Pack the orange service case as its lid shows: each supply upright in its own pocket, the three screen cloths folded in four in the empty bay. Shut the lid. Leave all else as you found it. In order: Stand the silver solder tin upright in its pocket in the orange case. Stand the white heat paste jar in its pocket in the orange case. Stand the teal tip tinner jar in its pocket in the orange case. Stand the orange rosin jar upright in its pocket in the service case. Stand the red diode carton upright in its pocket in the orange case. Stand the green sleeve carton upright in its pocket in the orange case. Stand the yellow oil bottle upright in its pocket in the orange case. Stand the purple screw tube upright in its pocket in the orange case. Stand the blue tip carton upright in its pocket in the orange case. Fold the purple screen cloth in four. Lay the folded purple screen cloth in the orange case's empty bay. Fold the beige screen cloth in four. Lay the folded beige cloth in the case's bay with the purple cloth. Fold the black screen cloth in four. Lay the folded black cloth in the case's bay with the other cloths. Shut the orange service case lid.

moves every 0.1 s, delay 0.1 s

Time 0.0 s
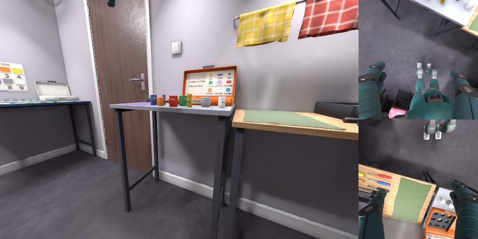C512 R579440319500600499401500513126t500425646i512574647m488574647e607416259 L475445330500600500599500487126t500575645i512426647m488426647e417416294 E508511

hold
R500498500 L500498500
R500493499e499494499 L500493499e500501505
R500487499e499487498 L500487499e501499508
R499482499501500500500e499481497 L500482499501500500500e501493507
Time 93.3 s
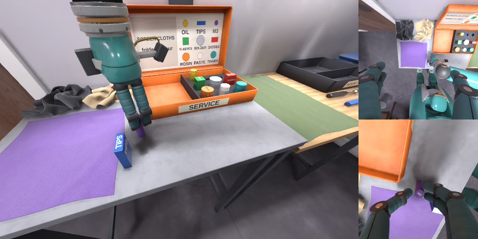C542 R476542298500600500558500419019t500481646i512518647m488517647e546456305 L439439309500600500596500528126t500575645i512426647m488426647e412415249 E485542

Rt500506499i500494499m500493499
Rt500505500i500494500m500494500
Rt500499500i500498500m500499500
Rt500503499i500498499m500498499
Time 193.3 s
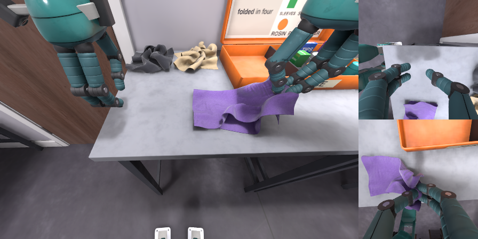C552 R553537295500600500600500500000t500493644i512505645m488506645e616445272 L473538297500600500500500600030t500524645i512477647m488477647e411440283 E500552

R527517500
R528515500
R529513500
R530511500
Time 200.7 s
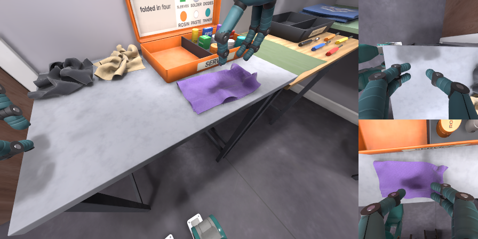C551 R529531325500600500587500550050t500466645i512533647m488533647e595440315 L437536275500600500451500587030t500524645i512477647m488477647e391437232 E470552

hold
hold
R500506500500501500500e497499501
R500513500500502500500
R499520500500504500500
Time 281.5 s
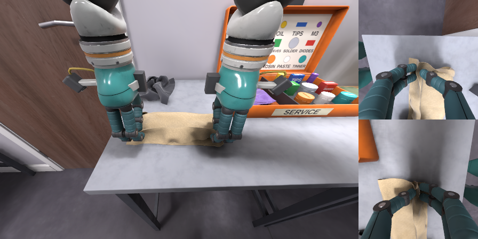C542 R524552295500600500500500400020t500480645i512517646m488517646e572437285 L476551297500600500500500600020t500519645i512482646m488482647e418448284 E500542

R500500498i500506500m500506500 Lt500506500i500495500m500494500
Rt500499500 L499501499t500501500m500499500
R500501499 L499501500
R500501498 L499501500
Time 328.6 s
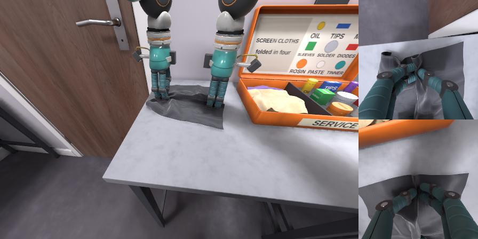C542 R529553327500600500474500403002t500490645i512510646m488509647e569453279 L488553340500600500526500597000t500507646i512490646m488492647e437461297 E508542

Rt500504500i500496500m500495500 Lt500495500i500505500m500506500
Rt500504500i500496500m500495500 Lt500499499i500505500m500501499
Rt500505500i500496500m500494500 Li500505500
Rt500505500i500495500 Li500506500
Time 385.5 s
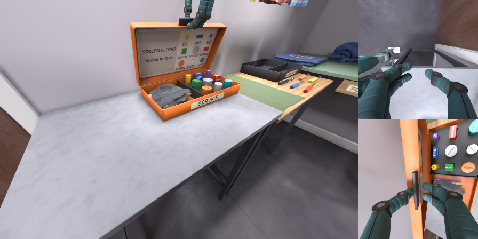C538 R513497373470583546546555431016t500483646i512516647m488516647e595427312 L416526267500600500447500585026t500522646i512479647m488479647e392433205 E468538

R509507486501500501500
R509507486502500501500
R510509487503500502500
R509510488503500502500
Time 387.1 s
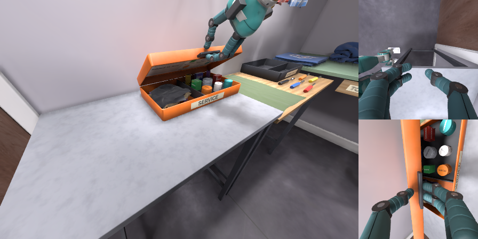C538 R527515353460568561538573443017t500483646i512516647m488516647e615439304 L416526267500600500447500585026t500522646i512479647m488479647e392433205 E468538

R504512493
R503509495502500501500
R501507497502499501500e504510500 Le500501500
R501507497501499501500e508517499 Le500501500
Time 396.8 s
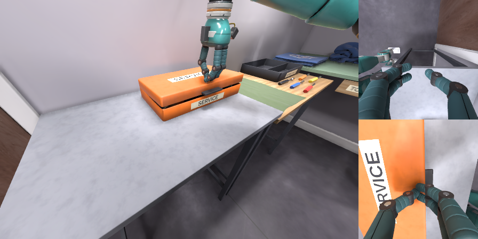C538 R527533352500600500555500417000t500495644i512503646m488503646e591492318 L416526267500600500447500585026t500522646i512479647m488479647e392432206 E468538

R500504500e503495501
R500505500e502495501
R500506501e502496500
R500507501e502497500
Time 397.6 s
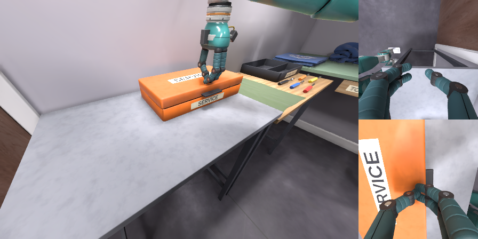C538 R527535353500600500555500417000t500498643i512501645m488501645e592489318 L416527267500600500447500585026t500522646i512479647m488479647e392432206 E468538

hold
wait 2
R500502501t500515491i500489494m500489494 Lt500508500i500492500m500492500
R500498501t500487503i500516503m500516503e501494502 Lt500516500i500483500m500483500
R500494500t500457505i500546504m500546504e502489503 L500499501t500523500i500476500m500476500
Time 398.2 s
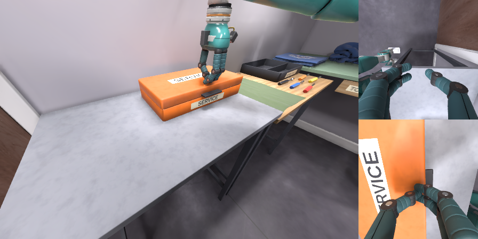C538 R527535352500600500555500417000t500498643i512501645m488501645e592488319 L416526267500600500447500585034t500527646i512475647m488476647e392433206 E468538

R501489499t500450504i500551503m500551503e503487502 L500498500t500526500i500474500m500473500
R502486498 L501497498t500522500i500477500m500477500
R503487497t500476497i500523497m500523497 L501497497t500514499i500486499
R504488496501500501500 L501498497
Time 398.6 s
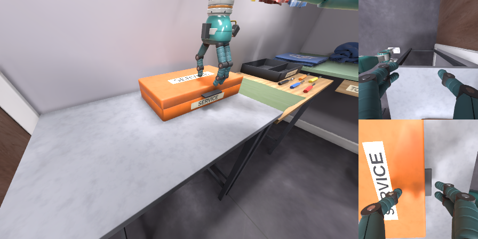C538 R528530352500600500555500417083t500450647i512550649m488550649e594484319 L416525267500600500447500585092t500555646i512446647m488446647e392432205 E468538

R505487494503500502500 L501497498
R508487493504500502500 L502496497i500499500
R509488492504500503500 L503495496
R510488492504500503500 L503495496
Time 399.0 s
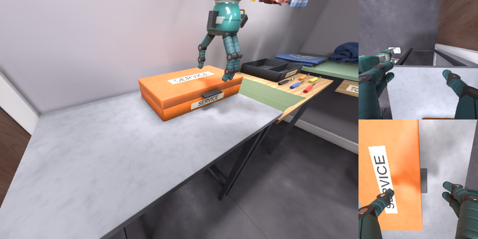C538 R531524349497600505555506417100t500441645i512558647m488558647e600481317 L417524266500600500447500585100t500559645i512442647m488442647e392431203 E468538

R510489491504500503500 L502495496
R509488492504500503500 L502495496
R509488492504500502500 L503495496
R510489491504500502500 L503495495
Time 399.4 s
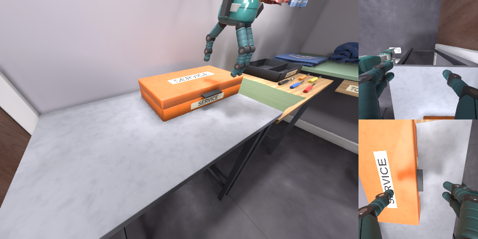C538 R535519346492599511555514417100t500441645i512558647m488558647e608477313 L418521264500600500447500585100t500559645i512442647m488442647e392430201 E468538

R511491491504500503500 L503495494
R512492491504500503500 L504494494
R513493491505500503500 L505494493
R513494490505500504500 L505494492
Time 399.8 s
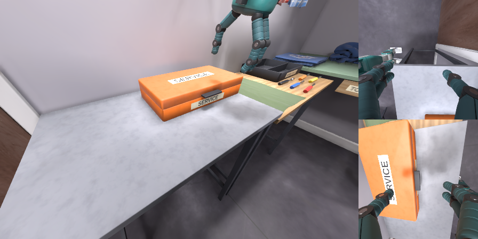C538 R539515342488598518554521419100t500441645i512558647m488558647e617472308 L419519262500600500447500585100t500559645i512442647m488442647e392428199 E468538

R513494490505500504500e522488481 L504494492
R514494490505500503500e522489480 L504494493
R513495491504500503500e519483480 L504494493
R511496492503500502500e517484482 L504496494
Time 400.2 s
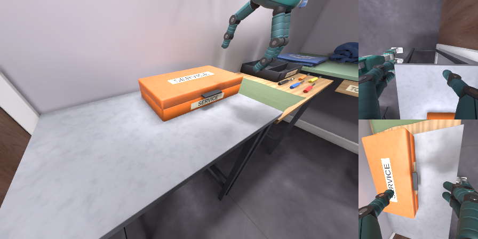C538 R545512338483595526553531421100t500441645i512558647m488558647e626465299 L421516258500600500447500585100t500559645i512442647m488442647e392427196 E468538

R507496494503500502500e512489486 L503496496
R503500497e506494493
hold
hold
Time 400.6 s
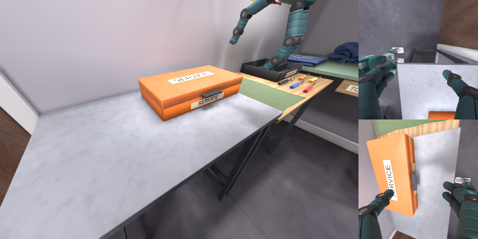C538 R548511336481594529552534422100t500441645i512558647m488558647e629462295 L422515257500600500447500585100t500559645i512442647m488442647e392427195 E468538

hold
hold
hold
R500500500
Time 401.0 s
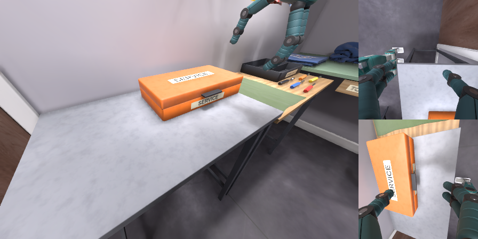C538 R548511336481594529552534422100t500441645i512558647m488558647e629461295 L422515257500600500447500585100t500559645i512442647m488442647e392427195 E468538

hold
hold
hold
hold
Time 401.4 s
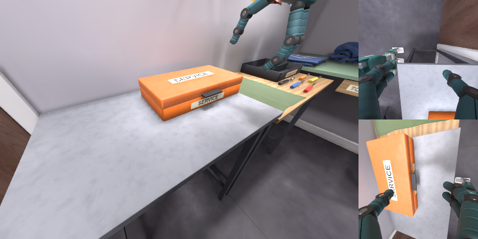C538 R548511336481594528552534422100t500441645i512558647m488558647e629461295 L422515257500600500447500585100t500559645i512442647m488442647e392427195 E468538

hold
hold
hold
hold
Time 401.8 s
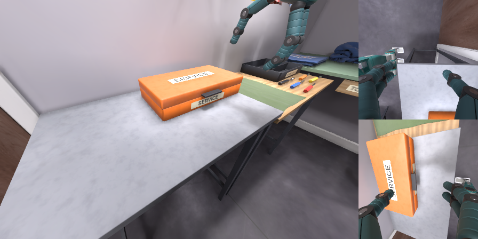C538 R548511336481594528552534422100t500441645i512558647m488558647e629461295 L422515257500600500447500585100t500559645i512442647m488442647e392427195 E468538

done
